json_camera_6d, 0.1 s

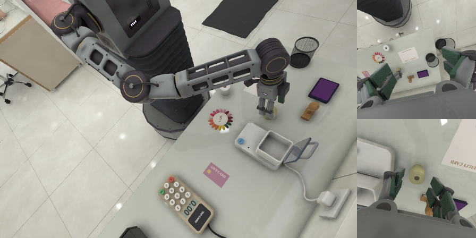R 345 -49 659, 40 52 75, 63 -75 18, 64. L 286 -420 533, 26 42 87, 63 -76 18, 112. Camera 718, -26 -42 -87
{"right": {"position": [0.345, -0.049, 0.659], "rotation": [-0.661, -0.404, 0.632, 0.634, -0.751, 0.183], "gripper": 0.064}, "left": {"position": [0.286, -0.420, 0.533], "rotation": [-0.731, -0.500, 0.463, 0.630, -0.756, 0.178], "gripper": 0.112}}

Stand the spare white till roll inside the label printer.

{"right": {"position": [0.319, -0.071, 0.662], "rotation": [-0.656, -0.411, 0.632, 0.641, -0.746, 0.180], "gripper": 0.064}, "left": {"position": [0.286, -0.420, 0.533], "rotation": [-0.731, -0.500, 0.465, 0.630, -0.756, 0.177], "gripper": 0.112}}
